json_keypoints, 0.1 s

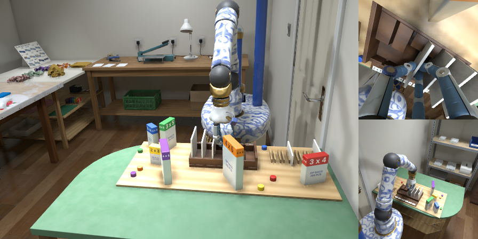R 462 -1 83, 1 4 -100, -1 -100 -4, 4, tips 0 -13 147, 7 5 146, -6 5 146. Base. Camera 1473 51 596, -91 -19 -38, -18 98 -5
{"arm": {"points": [460.9, -5.4, 203.3, 462.0, 11.5, 83.8, 461.9, -12.7, 82.9], "thumb": [0.0, -13.4, 147.1], "index": [6.6, 5.3, 146.5], "middle": [-6.4, 5.4, 146.5]}, "base": [0.0, 0.0, 0.000]}

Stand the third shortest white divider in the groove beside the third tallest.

{"arm": {"points": [460.9, -5.4, 202.6, 462.0, 12.7, 83.3, 461.9, -13.9, 82.2], "thumb": [0.0, -15.4, 146.5], "index": [8.1, 5.8, 145.9], "middle": [-7.9, 5.8, 145.9]}, "base": [-0.1, -0.1, 0.000]}
